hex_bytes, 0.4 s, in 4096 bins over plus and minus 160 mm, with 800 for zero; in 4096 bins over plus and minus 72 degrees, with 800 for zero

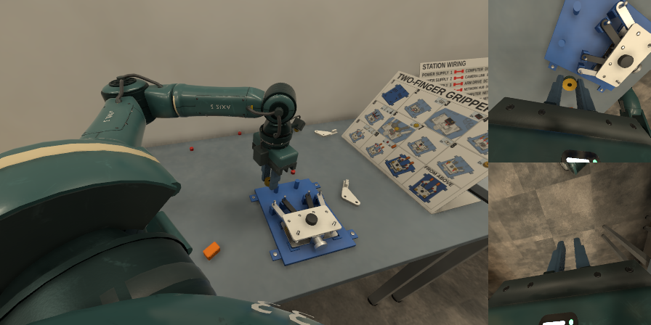R 458 311 -132, 0 100 -1, -26 1 97, 18. L 66 366 362, -1 100 0, 48 0 -88, 25. Base. Head 46 40. Camera 481, 0 65 76, 100 0 0

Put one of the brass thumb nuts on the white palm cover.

800800800800800800D6BABEC648027FE8077F2DEE800800800800800
